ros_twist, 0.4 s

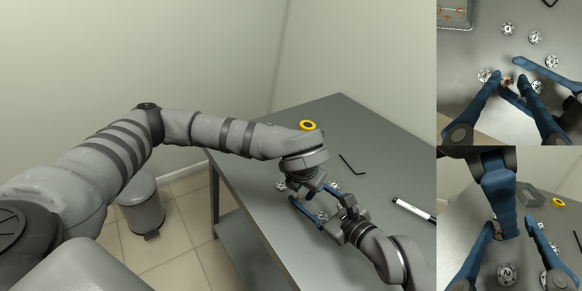R 549 44 42, 53 78 -34, 82 -38 42, 66. L 545 55 52, 42 -9 -90, -21 -98 0, 36. Camera 90 44 582, 62 39 -68, 54 -84 0

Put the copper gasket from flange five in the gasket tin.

right_twist: {linear: {x: 0.000, y: 0.000, z: 0.000}, angular: {x: 0.00, y: 0.00, z: 0.00}}
right_gripper: {position: 0.066}
left_twist: {linear: {x: 0.001, y: -0.007, z: -0.040}, angular: {x: 0.00, y: 0.00, z: 0.00}}
left_gripper: {position: 0.015}
